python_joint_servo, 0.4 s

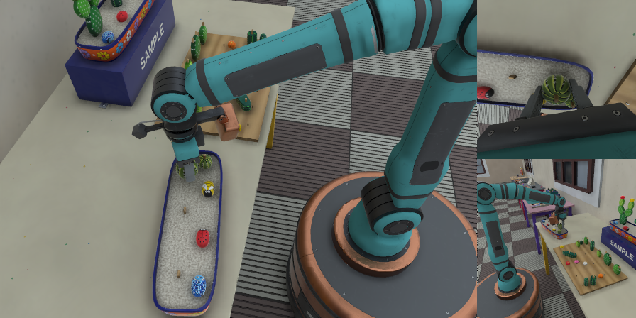R joints -13 -3 114 0 68 164, 594 123 852, 0 0 -100, 48 -88 0, 50. Camera 375 655 1583, 11 -61 -78, -98 -18 0
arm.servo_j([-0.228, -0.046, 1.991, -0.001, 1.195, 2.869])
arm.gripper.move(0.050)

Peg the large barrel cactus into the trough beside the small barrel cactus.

arm.servo_j([-0.223, -0.047, 2.011, 0.011, 1.165, 2.851])
arm.gripper.move(0.041)
